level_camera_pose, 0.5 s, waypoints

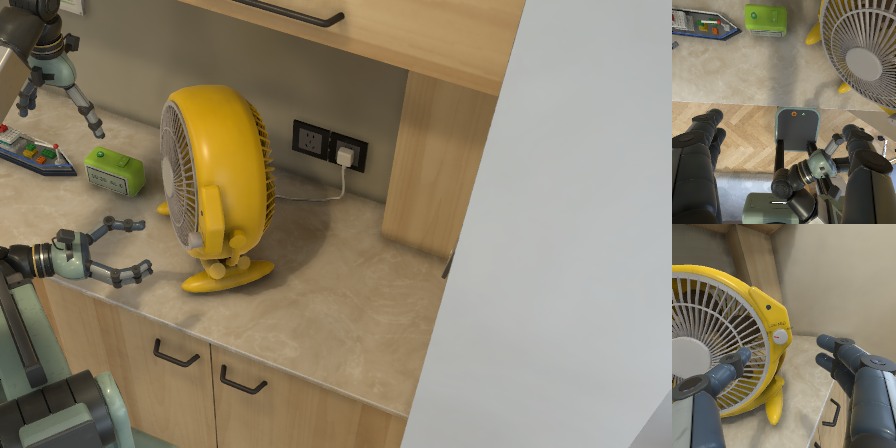R -265 1118 943, 97 0 25, 25 15 -96, 71, tips 0 -45 145, 12 43 147, -12 43 147. L -417 983 1120, 0 100 0, 93 0 -37, 126, tips 0 75 145, 12 -74 147, -12 -74 147. Camera 1353, 5 74 67, 100 -7 0
R434779486597500525525515404071t500500500i500500500m500500500 L396746530500600500593500463126t500500500i500500500m500500500

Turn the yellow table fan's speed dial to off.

R433780486597500525525515404072t500499499
